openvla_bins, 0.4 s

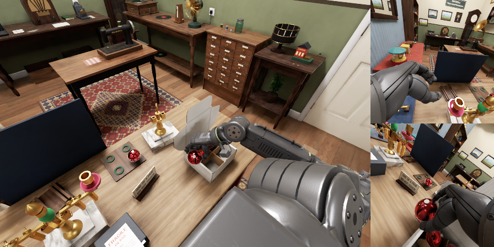R 38 120 634, -17 76 63, -91 -37 20, 36, tips 13 6 104, 13 70 106, 5 38 53, -9 36 47, -18 35 43. L -530 261 234, 39 2 92, 85 37 -37, 26, tips 12 -20 105, 20 -58 105, 5 -59 105, -9 -34 55, -18 -33 50. Base. Head -43 45. Camera 692, 0 -71 -71

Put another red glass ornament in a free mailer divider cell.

192 112 164 143 109 85 64 128 128 128 128 128 128 128 128 128 128 128 128 128 128 128 128 128 128 128 128 128 82 128 128 128 128 128 128 128 128 128 128 128 128 128 128 128 128 128 128 128 128
